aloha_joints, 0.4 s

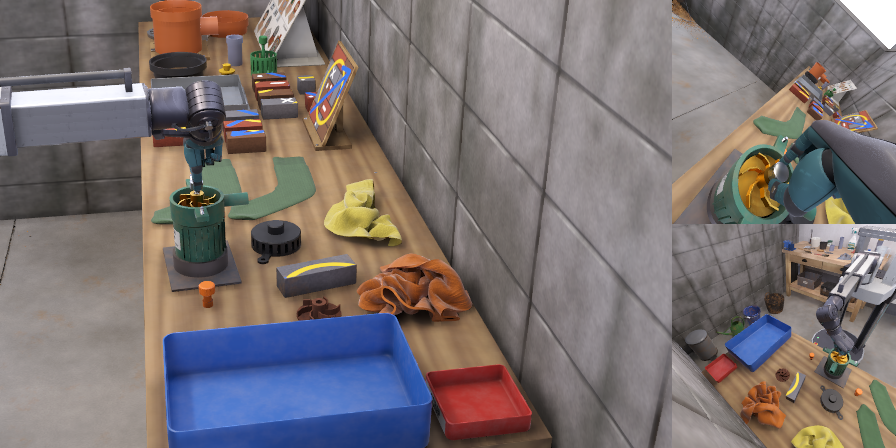R joints -17 90 204 37 -88 -87, 660 311 196, -1 0 -100, -24 97 0, 2, tips 16 32 121, 16 65 123, 7 33 70, -8 29 64, -17 31 57. Torso joints 699. Base. Camera 981 -1387 990, -2 89 -46, 100 3 1
[-0.304, 1.565, 0.204, 0.650, -1.533, -1.523, 0.02, 0.016, 0.032, 0.121, 0.016, 0.065, 0.123, 0.007, 0.033, 0.070, -0.008, 0.029, 0.064, -0.017, 0.031, 0.057, 0.699, 0.000, 0.000, 0.000]

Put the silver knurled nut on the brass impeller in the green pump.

[-0.304, 1.561, 0.204, 0.650, -1.530, -1.526, 0.00, 0.018, 0.048, 0.115, 0.018, 0.047, 0.118, 0.007, 0.032, 0.070, -0.008, 0.029, 0.064, -0.017, 0.031, 0.057, 0.699, 0.000, 0.000, 0.000]
